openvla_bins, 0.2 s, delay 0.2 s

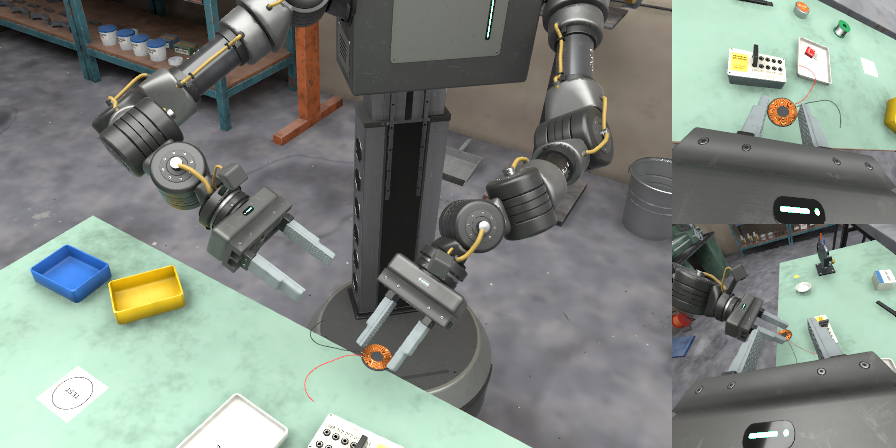R -33 61 759, 80 59 -12, -49 53 -69, 64. L 59 169 808, -60 80 -6, -74 -52 42, 42. Camera 715, 0 -79 -61

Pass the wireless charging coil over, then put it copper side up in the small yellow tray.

140 138 127 128 128 128 147 133 123 114 142 108 134 83
